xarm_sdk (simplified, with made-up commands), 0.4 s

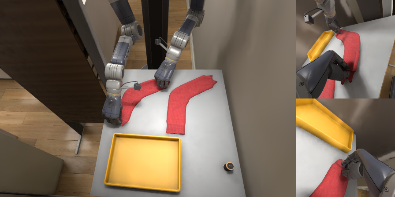R 595 -180 17, 5 -1 -100, 97 -22 5, 3, tips 15 35 125, 21 56 125, 4 51 126, -12 53 122, -28 56 110. L 390 24 16, 2 -1 -100, -78 62 -2, 1, tips 15 -35 125, 21 -50 126, 4 -51 126, -12 -55 122, -28 -58 110. Base. Camera 935 10 794, -50 -6 -86, -1 100 -6
right.set_servo_cartesian([595.4, -179.8, 17.0, 177.1, -0.2, 77.3])
right.set_gripper_position(26)
right.move_thumb(14.6, 35.3, 124.8)
right.move_index(20.9, 55.6, 125.5)
right.move_middle(4.0, 50.9, 126.1)
right.move_ring(-12.5, 53.4, 122.0)
right.move_little(-28.0, 55.8, 109.6)
left.set_servo_cartesian([390.1, 23.7, 16.4, -178.8, 0.0, -128.3])
left.set_gripper_position(11)
left.move_thumb(14.6, -34.5, 125.5)
left.move_index(21.2, -50.4, 125.7)
left.move_middle(4.2, -51.1, 125.9)
left.move_ring(-12.5, -54.7, 121.9)
left.move_little(-27.8, -58.0, 109.7)
base.move(0.0, 0.0, 0.0)

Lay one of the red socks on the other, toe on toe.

right.set_servo_cartesian([597.9, -173.6, 29.4, 177.3, -0.1, 77.3])
right.set_gripper_position(0)
right.move_thumb(14.7, 45.1, 124.3)
right.move_index(21.0, 48.3, 125.6)
right.move_middle(3.8, 47.9, 125.4)
right.move_ring(-12.5, 47.4, 122.0)
right.move_little(-27.0, 49.0, 109.6)
left.set_servo_cartesian([397.6, 27.9, 30.5, -179.1, 0.0, -128.4])
left.set_gripper_position(0)
left.move_thumb(19.6, -72.8, 108.1)
left.move_index(18.3, -30.1, 115.6)
left.move_middle(5.1, -39.2, 120.4)
left.move_ring(-12.5, -46.6, 121.9)
left.move_little(-27.8, -49.0, 108.7)
base.move(-0.2, 0.0, 0.0)
